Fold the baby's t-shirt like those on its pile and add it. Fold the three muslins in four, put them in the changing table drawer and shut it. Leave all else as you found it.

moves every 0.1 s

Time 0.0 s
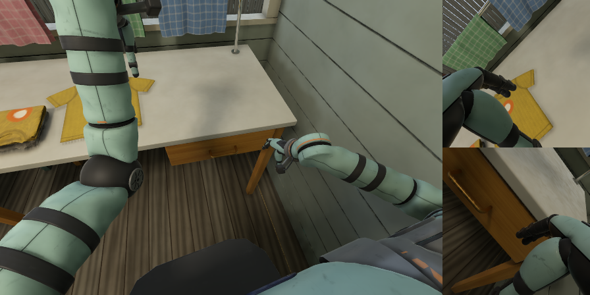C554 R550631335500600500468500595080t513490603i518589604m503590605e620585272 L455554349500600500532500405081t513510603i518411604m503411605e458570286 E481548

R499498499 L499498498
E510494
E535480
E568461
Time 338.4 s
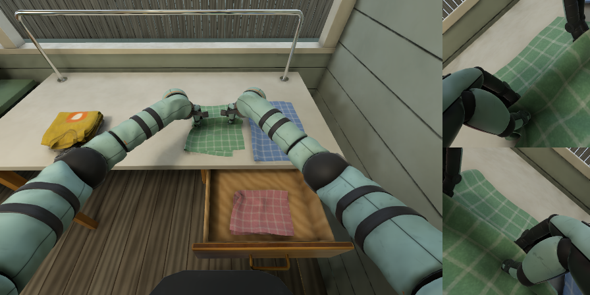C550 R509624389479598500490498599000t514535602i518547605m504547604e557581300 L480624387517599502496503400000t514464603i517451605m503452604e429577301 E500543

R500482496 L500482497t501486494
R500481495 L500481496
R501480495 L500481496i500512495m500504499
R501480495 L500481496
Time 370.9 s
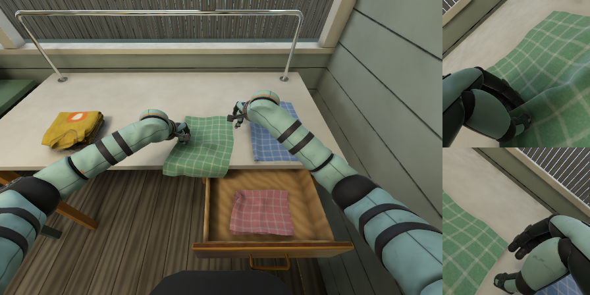C550 R515611376478597514495484599031t512517605i518561605m503561606e575591293 L469626364517598500491501400009t514468602i517447604m503444604e406584289 E500543

Lt500503502
Lt500500501i500502500m500502500
Lt500493498i500506499m500504499
Lt501491497i500507498m500505499
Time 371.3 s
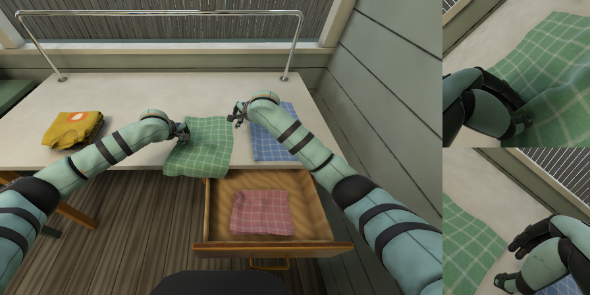C550 R515611376478597514495484599031t512517605i518561605m503561606e575591293 L469626364517598500491501400007t514467602i517449604m504446604e406584289 E500543

Lt501488496i500508498m500506499
Lt501490496i500506498m500505499
Lt501490496i500507498m500504499
Lt501490495i499508497m500504499
hold
Lt500489495
hold
Li500509497
Lm500504499
hold
Lt501488495
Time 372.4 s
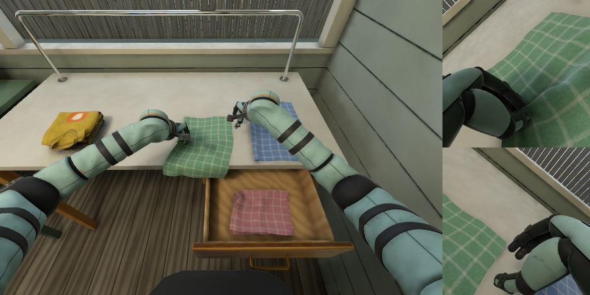C550 R515611376478597514495484599031t512517605i518561605m503561606e575591293 L469626364517598500491501400000t514464602i517452604m503452603e406584289 E500543

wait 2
L500496499i500509496
L500492500
L501487501
L501484501
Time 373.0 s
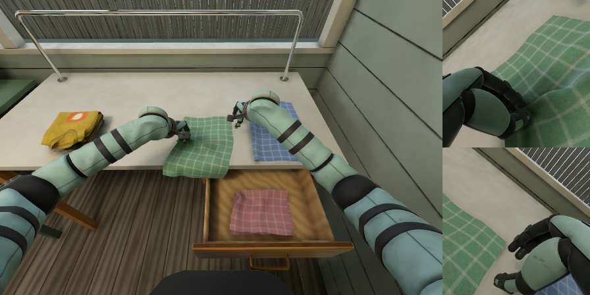C550 R515611376478597514495484599031t512517605i518561605m503561606e575591293 L469623364517598500491501400000t515464602i518452604m503452604e406583289 E500543

L500482502
L500481503
L500483504
L500484504
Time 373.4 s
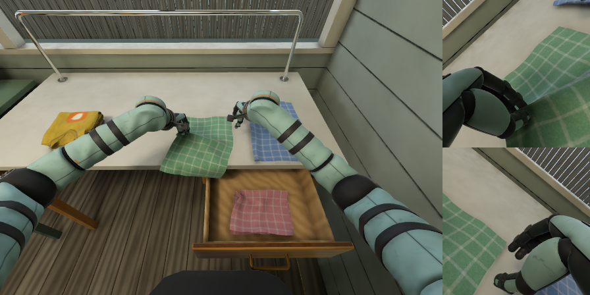C550 R515611376478597514495484599031t512517605i518561605m503561606e575591293 L469617366517598500491501400000t515464602i518452604m503452604e406580291 E500543

L500486503
L501490502
L501494501
L500497499
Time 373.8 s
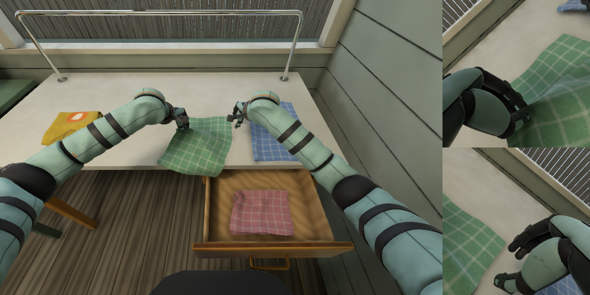C550 R515611376478597514495484599031t512517605i518561605m503561606e575591293 L469612368517598500491501400000t515464602i518452604m503452604e406578292 E500543

hold
hold
hold
R497498496499501500500t500498500i500502500m500502500 L501500498
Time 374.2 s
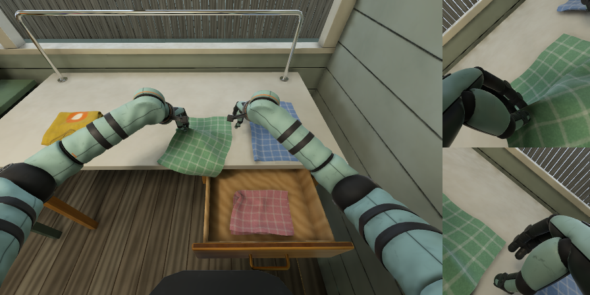C550 R515611376478597514495484599031t512517605i518561605m503561606e575591293 L469612367517598500491501400000t515464602i518452604m503452604e406578292 E500543

R493499493 L500501498500501500500
R489499489498501500500t500496500i500504500m500504500 L500503497500502500500
R486500486497502501500t500498500i500501500m500502500 L500504496500503499500
R484500484496502501500t500494500i500506500m500506500 L500504496500504499500
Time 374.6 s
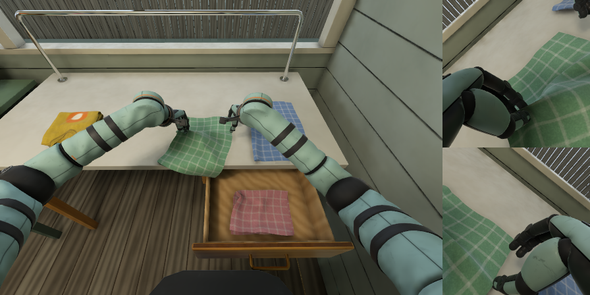C550 R510612371478597511498488599038t512514605i518565605m503565606e572592293 L469615366518598499487501401000t515464602i518452604m503452604e405578291 E500543

R483500483496502500500t500498500i500501500m500502500 L499505496500504499500
R483500483496502500500t500494500i500506500m500506500 L499506496500503499500
R483500483497503500500t500498500i500501500m500501500 L500506496500503499500
R484500484497503501500t501493500i500507500m500506500 L500505496500503499500
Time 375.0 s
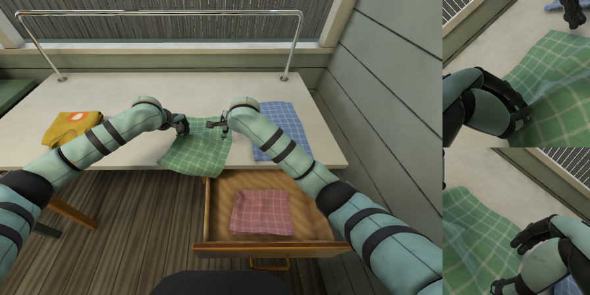C550 R503612365478597507501493600047t512509605i518569606m503569606e567595292 L469617365519598498483501402000t515464602i518452604m503452604e404580290 E500543

R485500485497502501500t501498500i500502500m500502500 L500504496500503499500
R489499488497501500500t500493500i500507500m500507500 L500503497
R492499491498501500500 L500502498500502500500
R496499495
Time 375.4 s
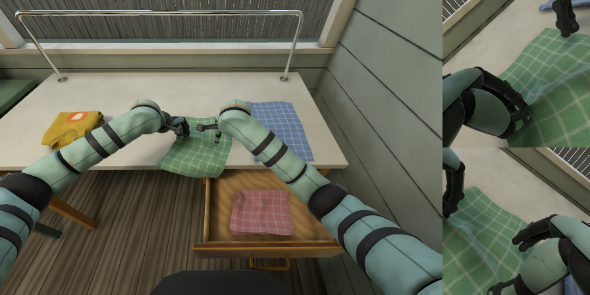C550 R497613360477597504504497600061t512503605i518576606m503576606e562596291 L469620365520598497479501402000t515464602i518452604m503452604e404581289 E500543

hold
hold
hold
hold
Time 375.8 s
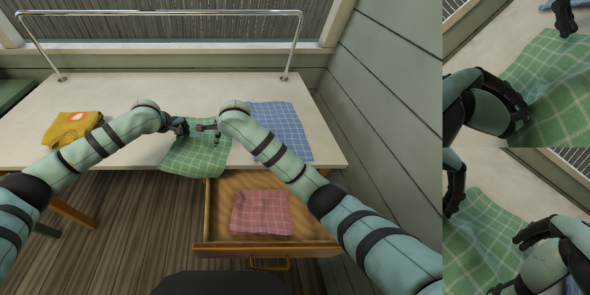C550 R497613360477597504504497600062t512502605i518577606m503577606e562596291 L469620364520598497479501402000t515464602i518452604m503452604e404581289 E500543

hold
R501498498 L501498499
hold
hold
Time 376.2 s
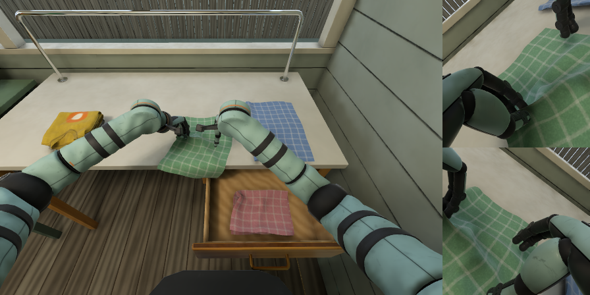C550 R497613360477597504504497600062t512502605i518577606m503577606e562596291 L469620365520598497479501402000t515464602i518452604m503452604e404581289 E500543

hold
hold
hold
R499501500500503501500e500497503 L501499499499503499500
R497505501500506502500e500496504 L501499499499506498500
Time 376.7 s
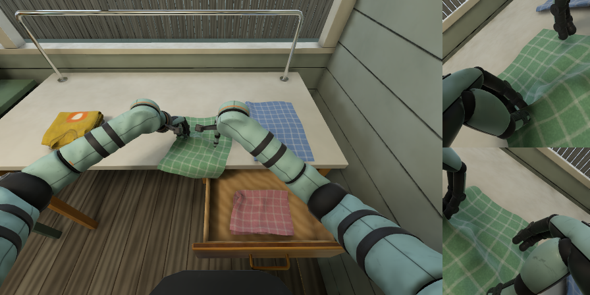C550 R497614360477597504507497600062t512502605i518577606m503577606e562596291 L469620364521598495476500403000t515464602i518452604m503452604e404581289 E500543

R495508501500508502500e498496503 L500500500499508497500
R494510501500509502500e494498501 L500501500499509496500
R495513501500510502500e494498501 L500502500499509497500
R496515500500509501500e496497502 L501502500500508498500
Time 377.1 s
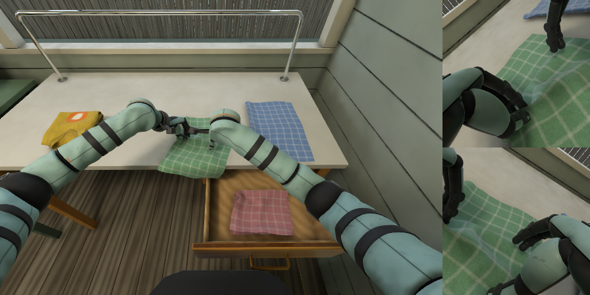C550 R494620361475597508521498598062t512502605i518577606m503577606e560595292 L469621365524597491463501407000t515464602i518452604m503452604e404581289 E500543

R498515499500507500500e497498501 L501502500500506498500
R500513499500504500500 L501503499500503499500
R501510499 L502502499500501500500
R501507499 L501502499
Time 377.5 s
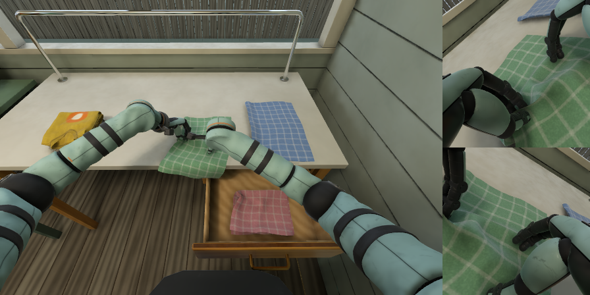C550 R494625361476597509526498597062t512502605i518577606m503577606e559595292 L469623365525596490459501409000t514464602i518452604m503452604e404582289 E500543

R501503499
Rm500501500
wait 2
R500501499
hold
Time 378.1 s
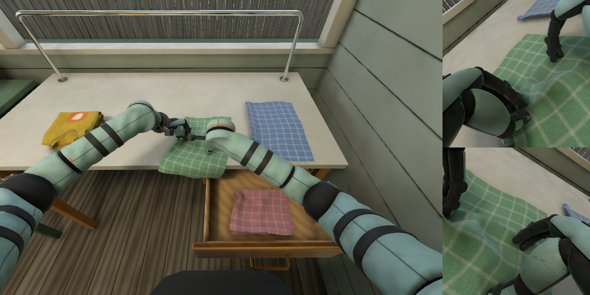C550 R494626361476597509526497597063t512501605i518577606m503577605e559596292 L469623365525596490459501409000t514464602i518452604m503452604e404582289 E500543

hold
Rt500501500i500499500m500499501
Rt500504500i500498500m500498500
Rt501512500i500493500m500495500
Rt501520499i499488500m500492500
Rt501520498i499487499m500491499
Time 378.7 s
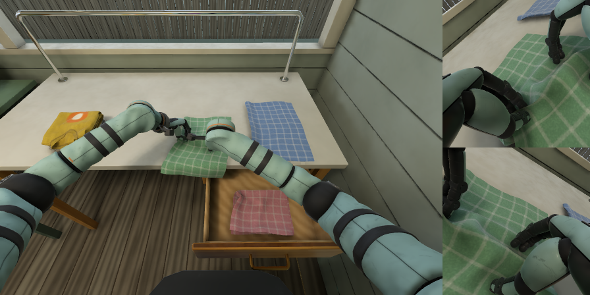C550 R494626361476597509526497597043t513515605i517567606m503573605e559596292 L469623365525596490459501409000t514464602i518452604m503452604e404582289 E500543

Rt500515498i500489499m500489500
Ri500493499m500490500
Rt500499500i500499500m500495501
Rt499489501i500507500m500502501
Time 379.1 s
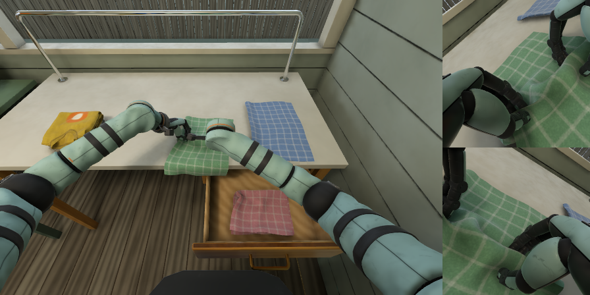C550 R494626361476597509526497597025t513524603i517559605m504565604e559596292 L469623365525596490459501409000t514464602i518452604m503452604e404582289 E500543

Rt499484501i500511501m500506501
Ri500509501m500507501
Rt500491500m500507501
Rt500494500m499506501
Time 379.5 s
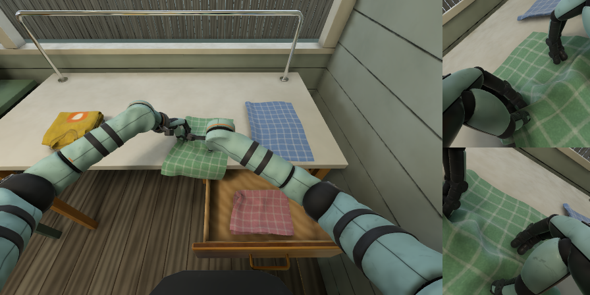C550 R494626361476597509526497597047t513510604i517570606m504568604e559596292 L469623365525596490459501409000t514464602i518452604m503452604e404582289 E500543

Rm499506501
Rt500500501i500499500m499503502
Rt500506500m500500501
Rt501514499i500495499m500497500
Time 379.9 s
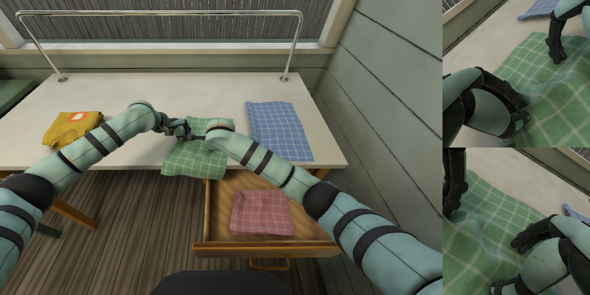C550 R494626361476597509526497597047t513510605i517569606m504570605e559596292 L469623365525596490459501409000t514464602i518452604m503452604e404582289 E500543

Rt501520497i500491499m500494499
R501501499t501520496i500488498m500492499
Rt500512498i500492499m500492500
Rt500504499m500494500
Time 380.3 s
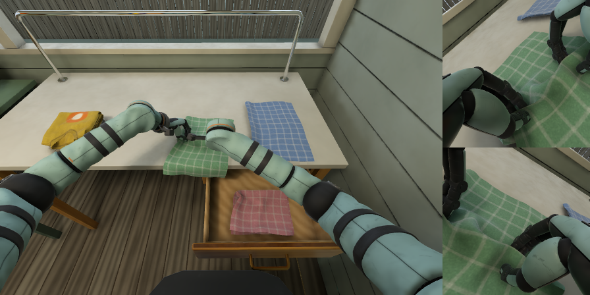C550 R494626361476597509526497597018t514530602i517558604m504563604e559596292 L469623365525596490459501409000t514464602i518452604m503452604e404582289 E500543

Rt500497502i500501501m500497501
Rt499489502i500505501m500501501
Rt499486503i500507501m499503502
Rt499488501m499504501
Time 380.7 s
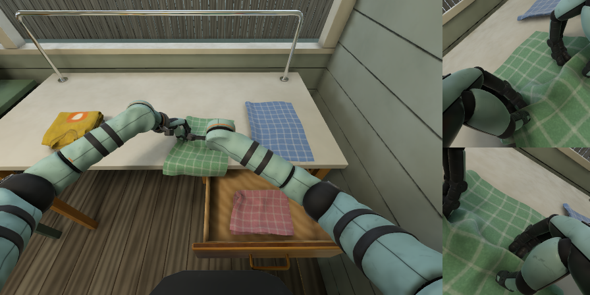C550 R494626361476597509526497597031t513519604i517563605m504562604e559596292 L469623365525596490459501409000t514464602i518452604m503452604e404582289 E500543

hold
Rt500495500m500504501
Rm500504502
Rt500500501i500498500m500501502
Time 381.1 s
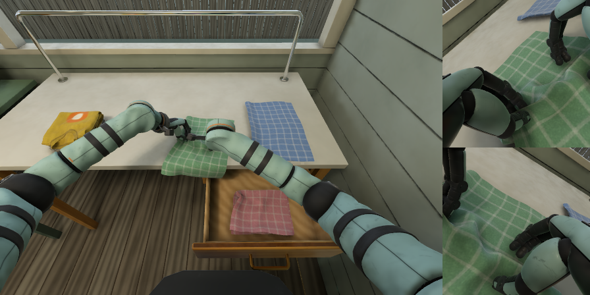C550 R494626361476597509526497597037t513514604i517565605m504563604e559596292 L469623365525596490459501409000t514464602i518452604m503452604e404582289 E500543

Rt500506500i500496500m500500501
Rt501513498i500493499m500498500
Rt501517496i500490498m500496499
Rt501514497m500495500
